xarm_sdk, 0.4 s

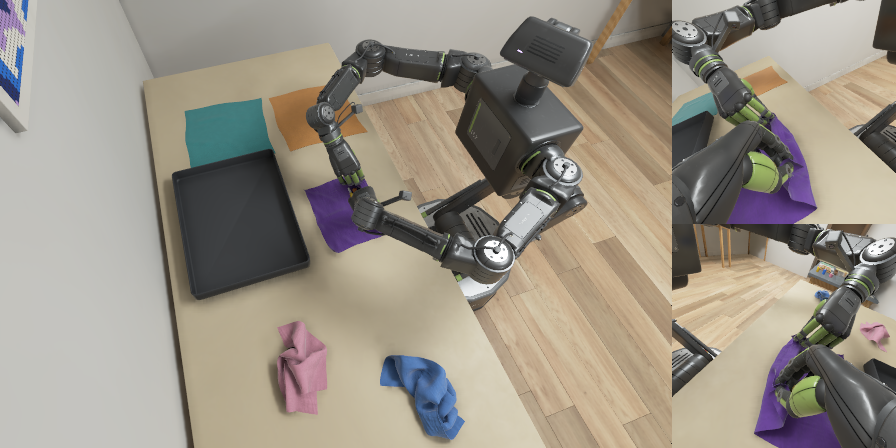R 461 -80 841, -33 0 -95, -4 100 1, 0, tips 16 44 122, 21 57 125, 4 57 124, -12 54 122, -27 56 109. L 461 59 843, -31 -1 -95, 4 100 -2, 0, tips 17 -44 122, 22 -58 126, 4 -55 124, -12 -51 122, -28 -53 109. Base. Camera 788 638 1835, -18 -49 -85, -94 33 0
right.set_servo_cartesian([461.4, -80.1, 840.9, 179.1, -19.0, -177.7])
right.set_gripper_position(0)
right.move_thumb(15.7, 43.9, 121.8)
right.move_index(20.9, 57.4, 124.8)
right.move_middle(3.9, 56.7, 123.7)
right.move_ring(-12.5, 54.0, 121.8)
right.move_little(-27.1, 56.3, 109.1)
left.set_servo_cartesian([460.8, 59.4, 842.8, -178.6, -17.9, 177.5])
left.set_gripper_position(0)
left.move_thumb(16.7, -43.6, 122.1)
left.move_index(21.6, -57.6, 125.8)
left.move_middle(4.2, -55.1, 124.4)
left.move_ring(-12.2, -50.9, 121.5)
left.move_little(-28.0, -52.8, 109.0)
base.move(0.0, 0.0, 0.0)

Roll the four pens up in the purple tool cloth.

right.set_servo_cartesian([477.0, -79.7, 834.2, 178.8, -31.2, -175.7])
right.move_thumb(17.6, 55.8, 116.8)
right.move_index(20.3, 48.3, 121.6)
right.move_middle(4.1, 55.3, 122.7)
right.move_ring(-12.5, 54.6, 121.8)
right.move_little(-27.2, 56.2, 109.1)
left.set_servo_cartesian([476.5, 61.1, 835.4, -178.8, -30.5, 175.9])
left.move_thumb(17.5, -56.5, 116.7)
left.move_index(20.0, -46.6, 121.5)
left.move_middle(4.4, -51.4, 122.6)
left.move_ring(-12.2, -50.8, 121.6)
base.move(-0.2, 0.1, 0.0)
